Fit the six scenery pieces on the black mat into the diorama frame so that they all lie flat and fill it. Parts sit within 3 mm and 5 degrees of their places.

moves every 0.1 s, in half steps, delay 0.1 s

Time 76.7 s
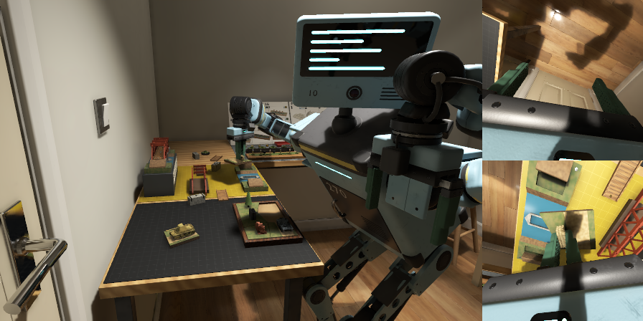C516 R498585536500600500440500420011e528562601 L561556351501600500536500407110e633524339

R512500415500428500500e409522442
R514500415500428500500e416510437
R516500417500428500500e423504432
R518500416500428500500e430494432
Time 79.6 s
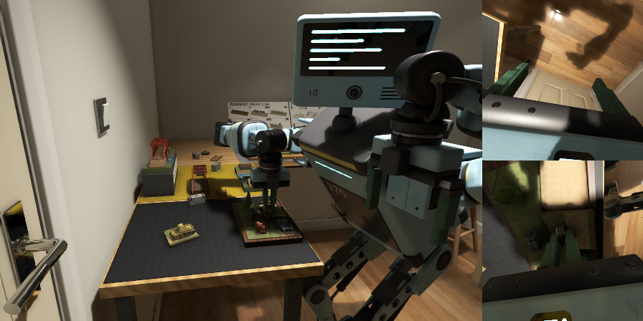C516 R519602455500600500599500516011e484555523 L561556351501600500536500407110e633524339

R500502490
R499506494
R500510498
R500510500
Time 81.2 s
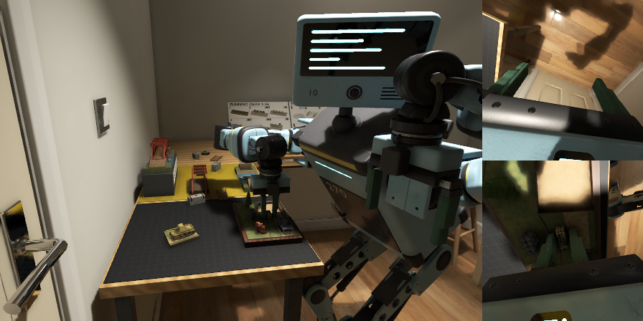C516 R519606453500600500599500516023e484558522 L561556351501600500536500407110e633524339

R498462498500500500528
R474452489500514500500
R441452477500530500500
R411466467500544500500e502480502
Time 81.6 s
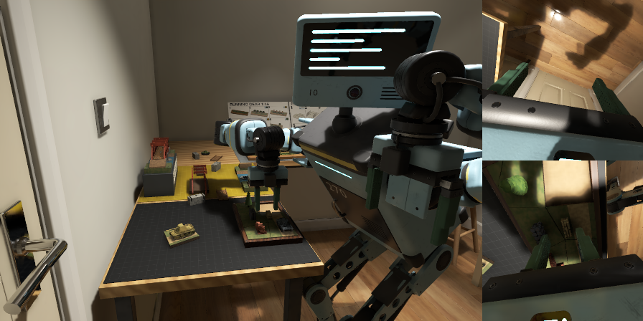C516 R512597451500600500600500505051e485553522 L561556351501600500536500407110e633524339

R394486459500554500500e503484496
R384498456500558500500
R382500455500558500500
R382504457500558500500
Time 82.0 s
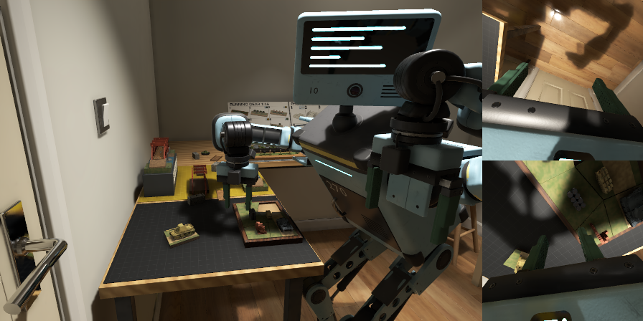C516 R485595441501600501591499459051e485551518 L561556351501600500536500407110e633524339

R382502455500558502500
R388502458500556502500
R396504460500552502500
R415510467500542502500e517500442
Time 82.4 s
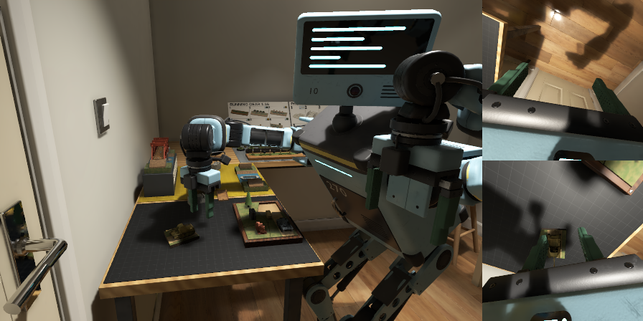C516 R464595434501600501570499429051e488552506 L561556351501600500536500407110e633524339

R441520477500530502500e514502456
R466520487500518502500
hold
hold
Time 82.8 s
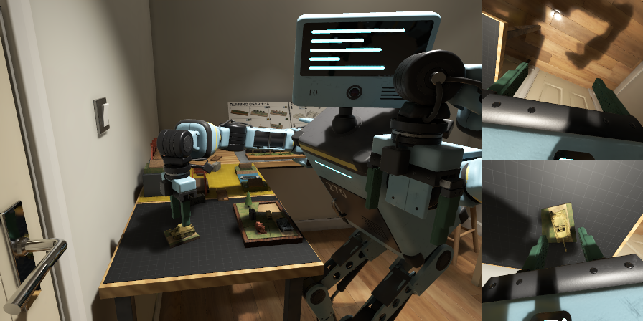C516 R456598431501600500559500419051e490553499 L561556351501600500536500407110e633524339

hold
hold
R498520500500502502500
R498540502498504502500
R498548502
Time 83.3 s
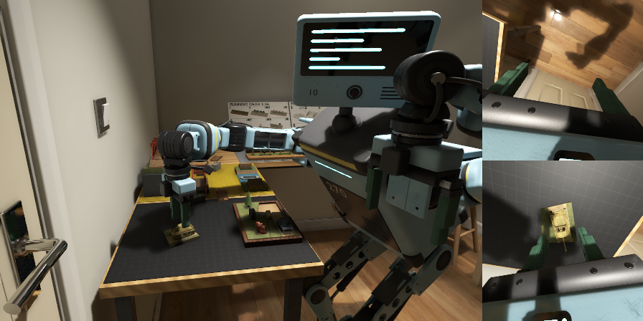C516 R456601431500600500558500419051e489555500 L561556351501600500536500407110e633524339

R498542502
R500526500
hold
hold
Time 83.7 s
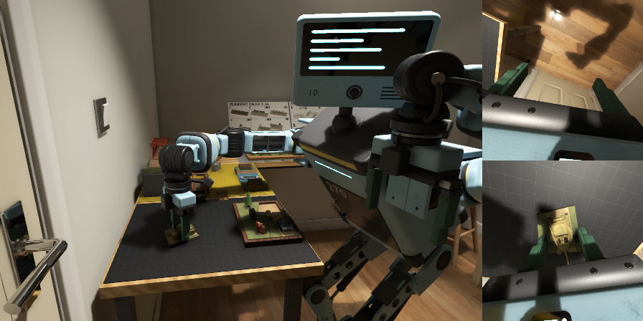C516 R455608431500600499558500418051e488558501 L561556351501600500536500407110e633524339

R500500500500500500468
hold
hold
hold
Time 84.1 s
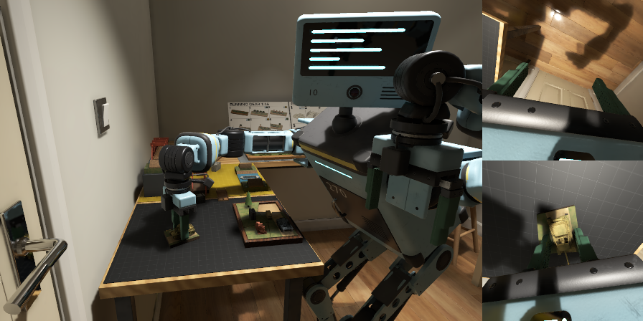C516 R455608431500600499558500418029e488558501 L561556351501600500536500407110e633524339

hold
hold
R500476500
R500448500
R502422500
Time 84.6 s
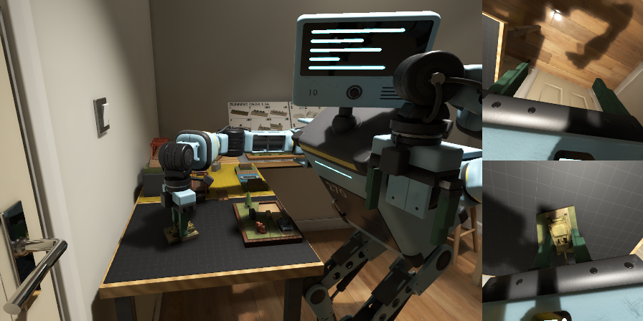C516 R455603431500600499558499418029e489556501 L561556351501600500536500407110e633524339

R507408503502498500500e511448496
R527410517502486500500e502446521
R551422534500474500500
R572454548500466500500
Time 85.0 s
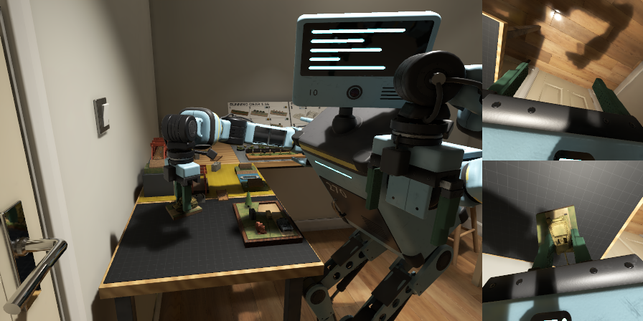C516 R463583436499600499568500427029e489546505 L561556351501600500536500407110e633524339

R585484555500460500500
R594500561500456498500e485504579
R603500567500450498500e490502575
R610500572500446498500e494502572
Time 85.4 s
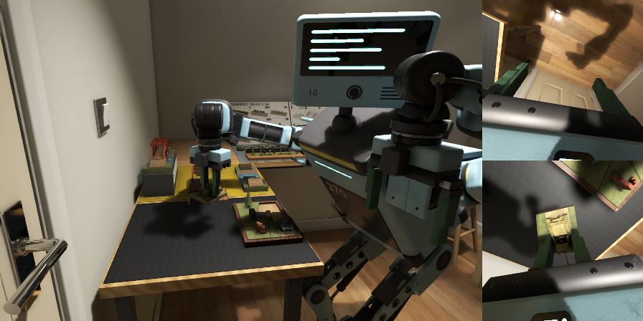C516 R481582447499600499586500450029e486545522 L561556351501600500536500407110e633524339

R614502575502446498500e497504567
R614502573502446498500e500504553
R612502572502446498500e502504545
R609510570500448498500e503504539
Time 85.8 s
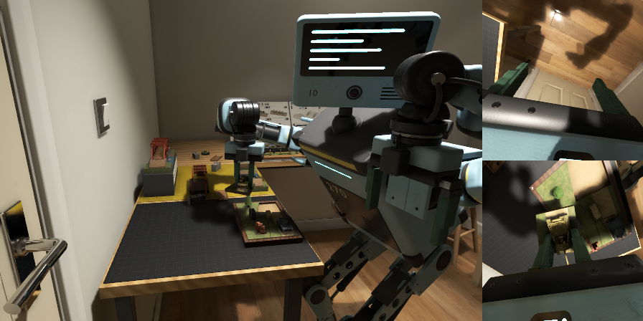C516 R505582462499600499599501488029e486546535 L561556351501600500536500407110e633525339

R601524566500450498500
R578546549500462498500
R542574526502480498500
R517580509502492498500
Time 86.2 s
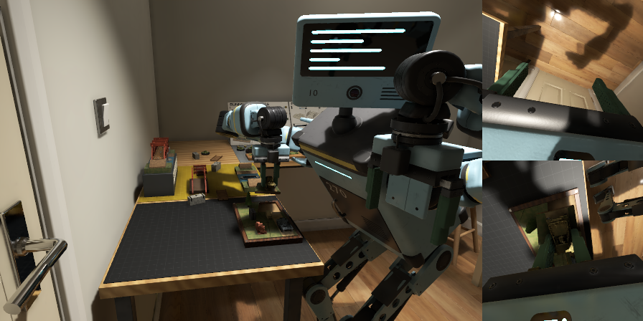C516 R522592472500600499599501515029e485551539 L561556351501600500536500407110e633525339

R506564503
R502538500
R500518500
R500504500
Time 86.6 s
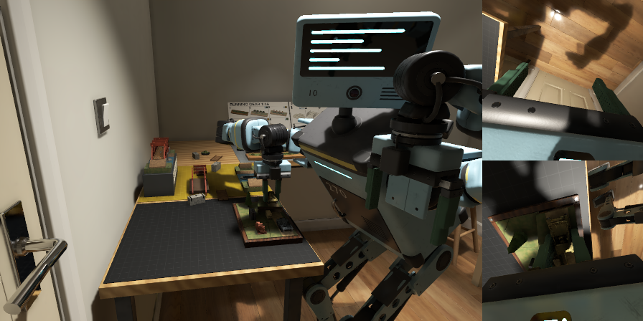C516 R522602473500600500599500516029e485557539 L561556351501600500536500407110e633525339

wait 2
R500500500
R502504500
R502508500
R500510498
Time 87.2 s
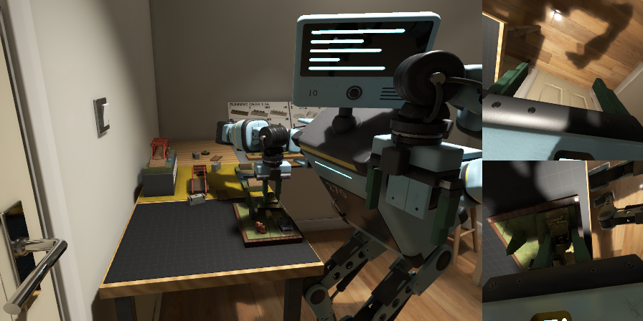C516 R522603473500600500599500516029e485558539 L561556351501600500536500407110e633525339

R500510498
R500510500
R500510500
R500508500
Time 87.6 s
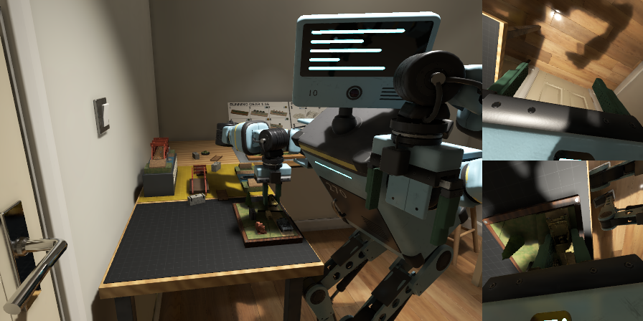C516 R522605472500600500599500516029e485559539 L561556351501600500536500407110e633525339

R500506500
R500504500
R500502500
R500502500
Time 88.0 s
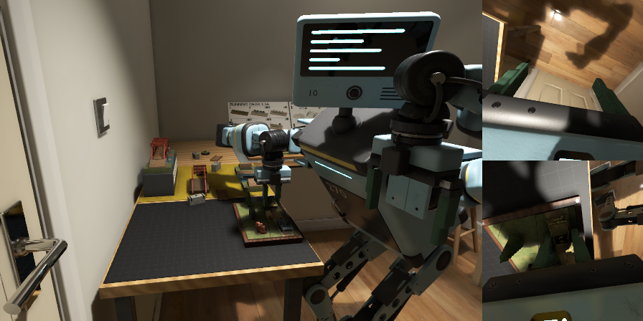C516 R522606472500600500599500516029e485560539 L561556351501600500536500407110e633525339

hold
hold
R500502500500500500515
R500502500500500500512
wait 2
R500494500
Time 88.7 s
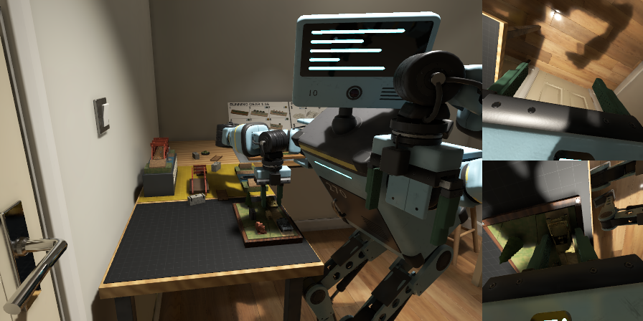C516 R522606472500600500599500516041e485560539 L561556351501600500536500407110e633525339

R500476500
R500452500
R500430500e504452501
R500416502500500500529
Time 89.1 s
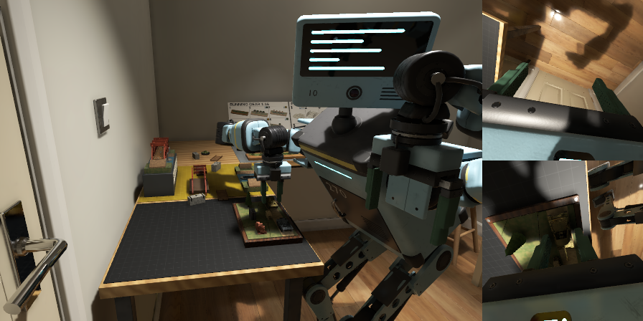C516 R522596473500600499599500516041e485554539 L561556351501600500536500407110e633525339

R500410500
R500416500
R500434500e511456494
R502456500e512458502
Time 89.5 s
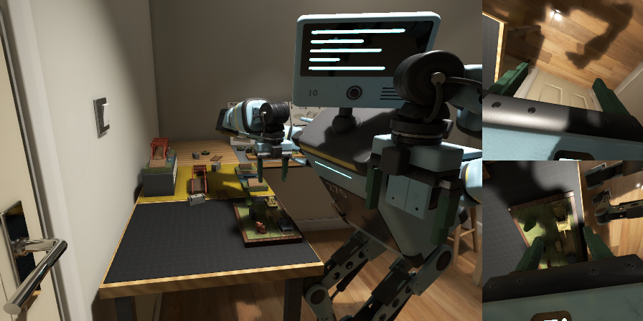C516 R522580473500600499599500516070e487543539 L561556351501600500536500407110e633524339

R500478500
R500494500
hold
hold
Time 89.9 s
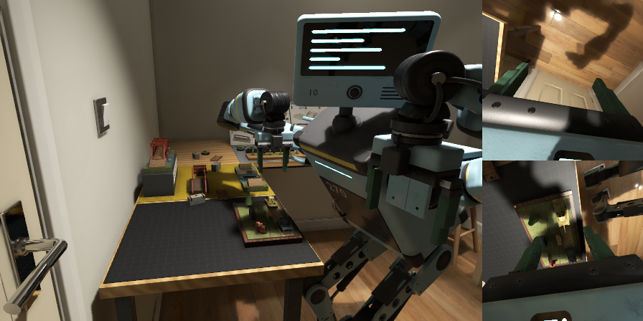C516 R523576473500600499599500516070e488540539 L561556351501600500536500407110e633524339

hold
hold
hold
hold
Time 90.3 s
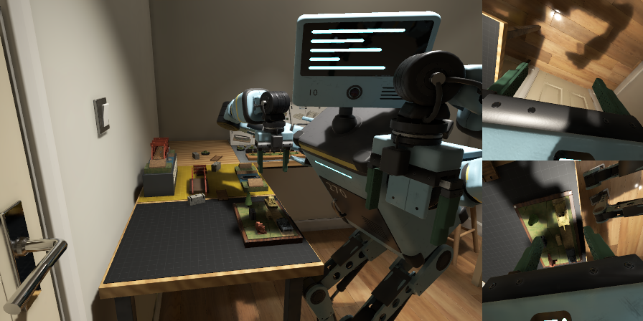C516 R523576473500600499599500516070e488540539 L561556351501600500536500407110e633524339

hold
hold
hold
hold
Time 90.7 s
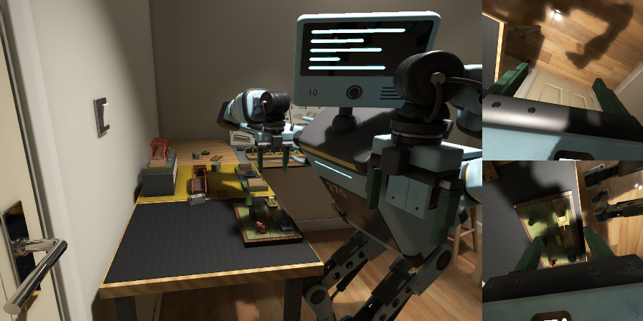C516 R523576473500600499599500516070e488540539 L561556351501600500536500407110e633524339

done
